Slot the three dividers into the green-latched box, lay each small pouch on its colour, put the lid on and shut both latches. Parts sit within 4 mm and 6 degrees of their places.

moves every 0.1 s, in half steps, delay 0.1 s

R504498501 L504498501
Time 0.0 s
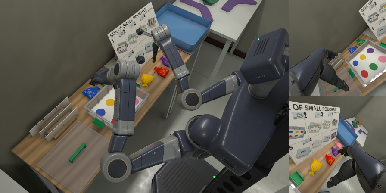C552 R536712485497600499528502596096t515488623i521606624m504606625r487607622l472604602e567699403 L481695409500600500574500432096t515512623i521394624m504394625r487393622l472396602e496683323

Lm500502500
Li498500500m500519499r500511501l500502501
R502500500 Li496500500m500544485r500542494l502524507
Li495500500m501555462r502564467l506554496
Lm502542456r503552448l507562468
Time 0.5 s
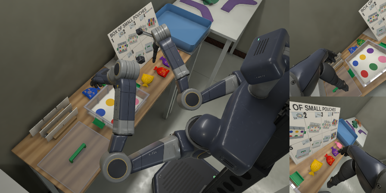C552 R536712485497600499528502596096t515488623i521606624m504606625r487607622l472604602e567699403 L482694409500600500574500432086t515512623i518395624m504427618r487422620l473410608e495683323

Li498500500m502518468r502524453l504538454
Ll502512463
Lm501501494l500499483
Lm500500496r500500498
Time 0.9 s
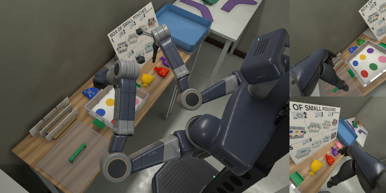C552 R536712485498600499528502596096t515488623i521606624m504606625r487607622l472604602e567699403 L482694409500600500574500432072t515512623i516395624m506456578r490460568l478461563e495683323

Rm500498500
Ri498500500m500481499r500489501l500498501 Lm500500498
Ri496500500m500456485r500458494l502476507 Lr500499499
Ri495500500m502444462r502436467l506446496
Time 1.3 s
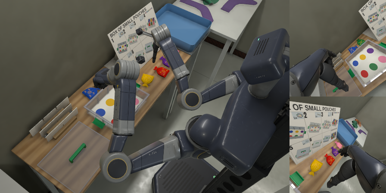C552 R536712485498600499528502596096t515488623i520606624m504595625r487600622l472603603e567699403 L482694409500600500574500432072t515512623i516395624m506456574r490460567l478461560e495683323

Rm502458456r503448447l507439468
Ri498500500m502482468r502476456l504462454
Rl502488463
Rm500499494l500500483
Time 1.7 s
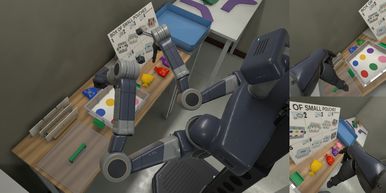C552 R536712485498600499528502596071t515488623i516604624m506544580r490539572l478538570e567699403 L482694409500600500574500432072t515512623i516394624m506456574r490460566l478461560e495683323

Rm500500496r500501495l501500495
Rr500501496
R502498500502498502500l500500499
R498498502502496502500l500500499
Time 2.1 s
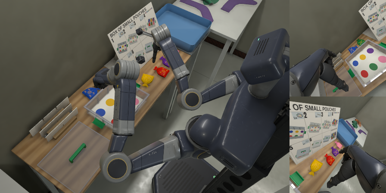C552 R536712485497600499528502596072t515488623i516605624m506544575r490540567l479539560e567699403 L482694409500600500574500432072t515512623i516394624m506456574r490460566l478461560e495683323

R495496505503494505500e501514508
R491494507507490505500
R487494508509488505500e503524510
R483492508509486507500e504530513
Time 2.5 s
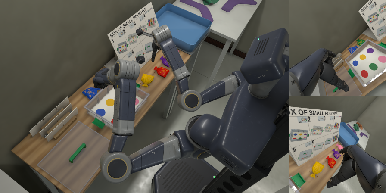C552 R534711487494600503522499598072t515488623i516605624m506544575r490540566l479539560e568701403 L482694409500600500574500432072t515512623i516394624m506456574r490460566l478461560e496683323

R481490507511482510500e504530515
R475486505515478510500e508536515
R469484502517474510500e510540517
R464484497519470511500e512542518
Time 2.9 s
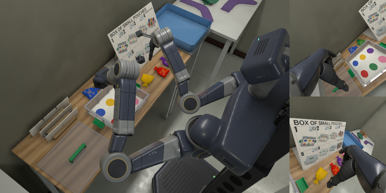C552 R528709488487599511507490599072t515488623i516605624m506544575r490540566l479539560e569708406 L482694409500600500574500432072t515512623i516394624m506456574r490460566l478461560e495683323

R459482490521466511500e513546520
R454478482523462509500e517548525
R453474473525460509500e520548529
R456470468525458511500e520546533
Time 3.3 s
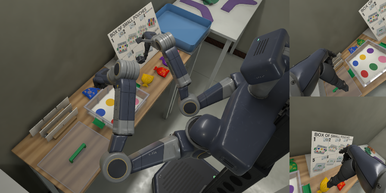C552 R517704486477595522482474595072t515488623i516605624m506544575r490540566l479539560e572718410 L481694409500600500574500432072t515512623i516394624m506456574r490460566l478461560e495683323

R460464466520460513500e516540543
R471454474518466515500e510528556
R482444483514472514500e505516567
R491442489512476514500e504506577
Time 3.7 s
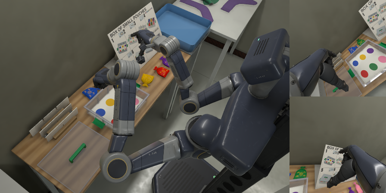C552 R508695480461588528461457581072t515488623i516605624m506544575r490540566l479539560e576726420 L482694409500600500574500432072t515512623i516394624m506456574r490460566l478461560e495683323

R499446490511478510500e505502581
R502458486511476506500e511500584
R505472480514476500500e516498587
R507488477515474494500e522498588
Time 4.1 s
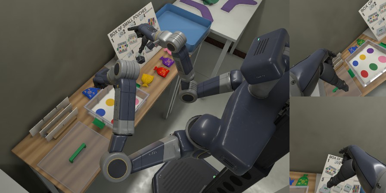C552 R507685476452583529450447568072t515488623i516605624m506544575r490540566l479539560e577727437 L482694409500600500574500432072t515512623i516394624m506456574r490460566l478461560e496683323

R511506479516472486500e530496589
R515518492521470481500e540494592
R520522513530470476500e550494592
R527520536538468475500e557496587
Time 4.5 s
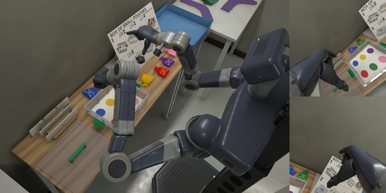C552 R509687473456584532431446547072t515488623i516605624m506544575r490540566l479539560e584727456 L481694409500600500574500432072t515512623i516394624m506456574r490460566l478461560e496683323

R533516551542468475500e566496580
R537518558542468475500e573496575
R541520556542468475500e578494567
R545526553540470475500e583496560
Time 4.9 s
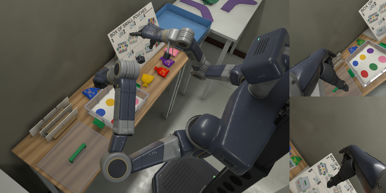C552 R516692485463579548413452512072t515488623i516605624m506544575r490540566l479539560e598726474 L482694409500600500574500432072t515512623i516394624m506456574r490460566l478461560e496683323

R548528549536470477500e586496552
R550532545534470476500e589496543
R553536540531472478500e592494535
R556538534527472479500e593494527
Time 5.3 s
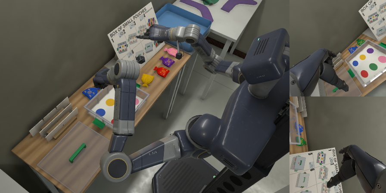C552 R526698495464571561407470480072t515488623i516605624m506544575r490540566l479539560e617725485 L482694409500600500574500432072t515512623i516394624m506456574r490460566l478461560e496683323

R556540530523474481500e592494519
R557538528519474482500e589494512
R558538522516476486500e586494504
R556536518514478488500e583492499
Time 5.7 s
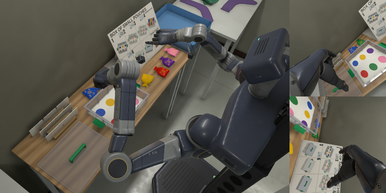C552 R538707502461565565410488458072t515488623i516605624m506544575r490540566l479539560e637724489 L482695409500600500574500432072t515512623i516394624m506456574r490460566l478461560e496683323

R557534514512480489500e580494493
R555532510509482491500e574494488
R552530507509482495500e571496482
R548526505506484497500e565494481
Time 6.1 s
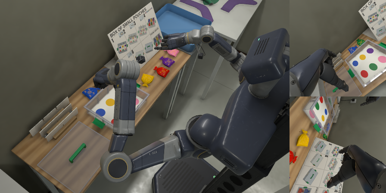C552 R550715505456562565417498445072t515488623i516605624m506544575r490540566l479539560e655723487 L482694409500600500574500432072t515512623i516394624m506456574r490460566l478461560e496683323

R546522502505488497500e557494480
R542520500504490499500e553494479
R538518499502490500500e550496477
R536514499502492502500e544496476
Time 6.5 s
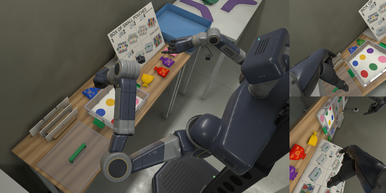C552 R559720505450560563422501437072t515488623i516605624m506544575r490540566l479539560e669722482 L482695409500600500574500432072t515512623i516394624m506456574r490460566l478461560e496683323

R533512498502494502500e535494479
R529510498502496502500e531498480
R525506497500496502500e525498483
R520504499500496502500e518496486
